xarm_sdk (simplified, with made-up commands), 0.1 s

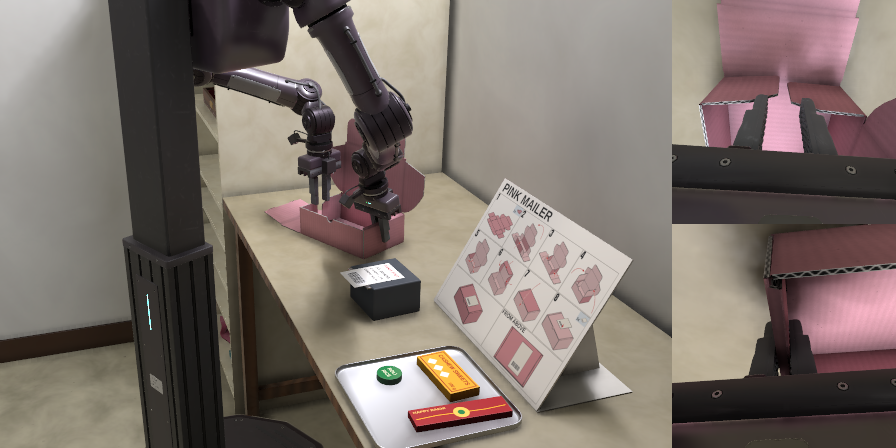R 424 -109 41, 24 -1 -97, 1 100 0, 9. L 429 112 79, 1 -1 -100, 100 -1 1, 29. Base. Camera -937 -1312 827, 65 65 -38, 71 -71 0
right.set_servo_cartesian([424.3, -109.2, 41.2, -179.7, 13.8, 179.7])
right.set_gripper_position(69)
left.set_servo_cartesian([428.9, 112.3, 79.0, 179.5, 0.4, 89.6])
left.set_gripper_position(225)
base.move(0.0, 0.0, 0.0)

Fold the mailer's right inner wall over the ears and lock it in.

right.set_servo_cartesian([426.1, -109.3, 35.1, -180.2, 22.8, 179.6])
right.set_gripper_position(61)
left.set_servo_cartesian([425.9, 113.7, 72.6, 180.1, 0.2, 89.6])
left.set_gripper_position(221)
base.move(0.0, -0.1, 0.0)
